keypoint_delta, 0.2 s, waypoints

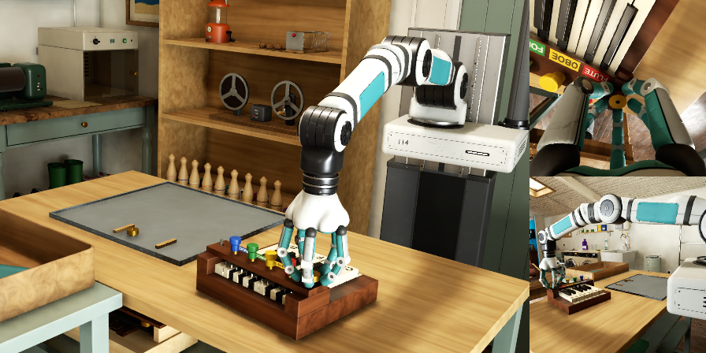R 106 451 1032, -1 100 0, 34 0 -94, 33, tips 0 -24 146, 23 -7 146, 14 20 146, -15 20 146, -23 -7 146. Base. Camera 1358, 1 26 96, 100 -5 0

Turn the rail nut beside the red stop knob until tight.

R499494500502500496499500505t500500500i501500500m500500500r500500500l500500500 B500500500
